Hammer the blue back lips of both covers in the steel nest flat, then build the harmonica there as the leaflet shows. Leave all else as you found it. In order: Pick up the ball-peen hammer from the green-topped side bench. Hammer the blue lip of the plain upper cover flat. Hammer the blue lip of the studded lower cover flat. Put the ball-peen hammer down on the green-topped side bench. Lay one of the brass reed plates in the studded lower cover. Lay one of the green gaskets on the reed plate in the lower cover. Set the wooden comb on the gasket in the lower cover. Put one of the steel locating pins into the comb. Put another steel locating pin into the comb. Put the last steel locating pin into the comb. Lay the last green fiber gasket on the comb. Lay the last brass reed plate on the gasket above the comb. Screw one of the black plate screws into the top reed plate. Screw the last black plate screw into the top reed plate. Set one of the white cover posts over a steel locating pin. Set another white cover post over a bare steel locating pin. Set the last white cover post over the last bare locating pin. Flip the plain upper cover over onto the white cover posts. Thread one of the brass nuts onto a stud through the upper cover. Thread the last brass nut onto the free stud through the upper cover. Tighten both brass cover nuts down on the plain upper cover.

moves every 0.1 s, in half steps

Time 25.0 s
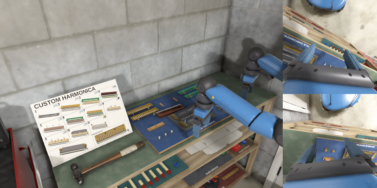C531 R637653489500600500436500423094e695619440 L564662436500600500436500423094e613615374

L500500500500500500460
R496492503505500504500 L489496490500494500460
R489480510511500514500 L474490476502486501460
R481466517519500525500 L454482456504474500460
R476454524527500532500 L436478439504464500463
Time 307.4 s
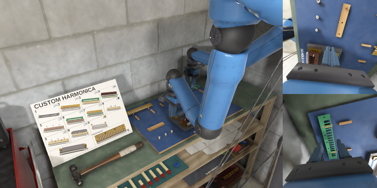C531 R581677569500600500551500414046e623609502 L541671480499600500448500586003e561631405

L606494523
L606496523
L602498524
L580500518
L557502511
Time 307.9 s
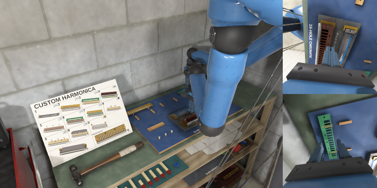C531 R581677569500600500551500414046e623609502 L568671486499600500448500586003e564631409

L534504507
L517502506
L505500503
hold
hold
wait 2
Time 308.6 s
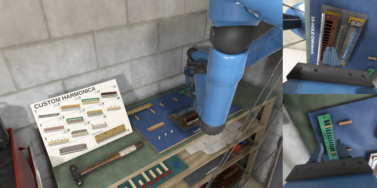C531 R581677569500600500551500414046e623609502 L572671487500600500448500586003e565631410

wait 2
L500502500
L501504498
L501506498
L501508498
L500508500
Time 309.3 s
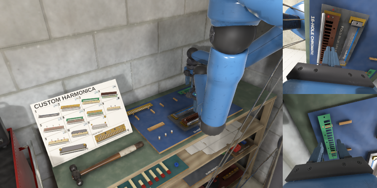C531 R581677569500600500551500414046e623609502 L573673487500600500448500586003e565631409

L500506500
L500504500
L500506500
L500506500
L500504500
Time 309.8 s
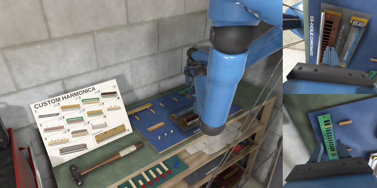C531 R581677569500600500551500414046e623609502 L572674487500600500448500586003e565631409

L500504500
L500506500
L501508498
L501506498
L500504500
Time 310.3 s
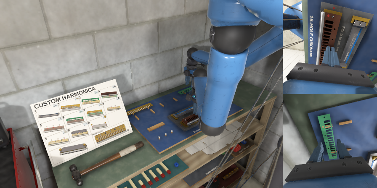C531 R581677569500600500551500414046e623609502 L573676487500600500448500586003e565631409

hold
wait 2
L500500500500500500510
L500500500500500500509
hold
hold
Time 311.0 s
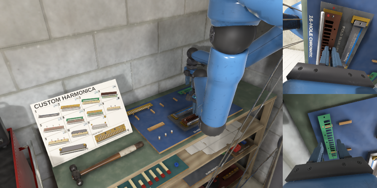C531 R581677569500600500551500414046e623609502 L572677487500600500448500586012e565631409

hold
hold
L498488499
L495470497
L473468492
L433486482
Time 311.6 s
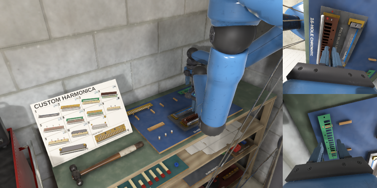C531 R581677569500600500551500414046e623609502 L570672486500600500448500586012e564631409

L406500474
L396502471
L396502473
L396502471
L396502471
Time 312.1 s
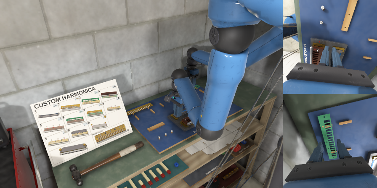C531 R581677569500600500551500414046e623609502 L542672479500600500448500586012e561631403

L396502473
L396506473
L396514471
L410518475
L433518482
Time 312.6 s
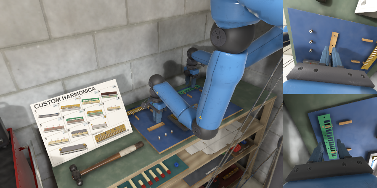C531 R581677569500600500551500414046e624609502 L515675472501600500448500586012e557631405

L459514489
L478506494
L490502498
L496500500
hold
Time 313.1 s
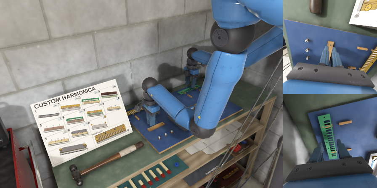C531 R581677569500600500551500414046e623609502 L508677470500600500448500586012e555631406

hold
hold
hold
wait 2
L501516498
L501532498
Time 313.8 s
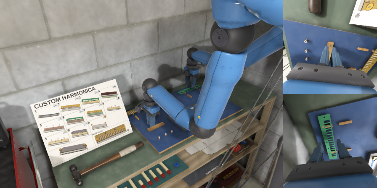C531 R581677569500600500551500414046e623609502 L508679470500600500448500586012e555631406

L500532500
L500524500
L500514500
hold
hold
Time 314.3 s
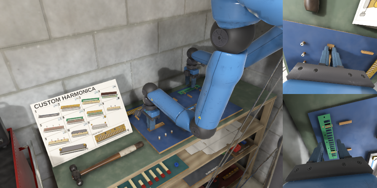C531 R581677569500600500551500414046e623609502 L508684470500600500448500586012e555631406

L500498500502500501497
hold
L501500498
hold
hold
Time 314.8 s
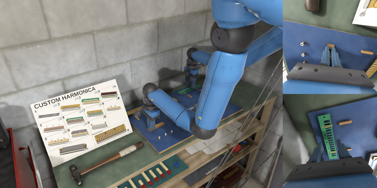C531 R581677569500600500551500414046e623609502 L508684470499600501448499586008e556631405

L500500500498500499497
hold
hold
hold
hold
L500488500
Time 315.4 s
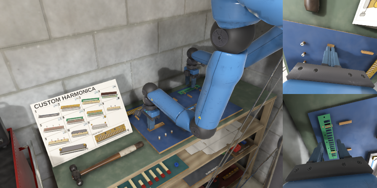C531 R581677569500600500551500414046e623609502 L508684470500600500448500586003e555631406

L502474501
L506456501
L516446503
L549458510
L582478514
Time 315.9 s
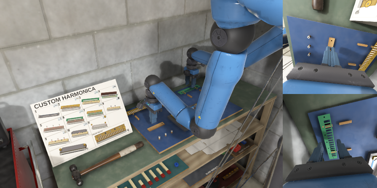C531 R581677569500600500551500414046e623609502 L511674471499600500448500586003e557631405

L598490517
L602492519
L602494517501500498500
L602494519
L600496518
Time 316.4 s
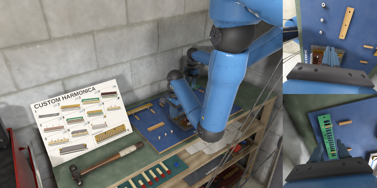C531 R581677569500600500551500414046e623609502 L541671476499600500448499586003e562632401

L596498517
L577502514
L553504510
L531504506
L516502503
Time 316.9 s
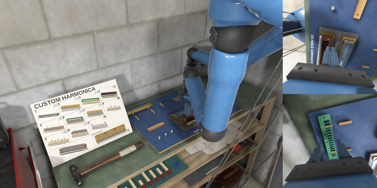C531 R581677569500600500551500414046e623609502 L559671479500600500448500586003e563632402

hold
hold
hold
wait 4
L500500500
L500504500
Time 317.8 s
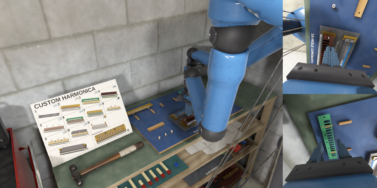C531 R581677569500600500551500414046e623609502 L560671480500600500448500586003e563632402

L500506500
L500508500
L500508500
L501506498
L501506498
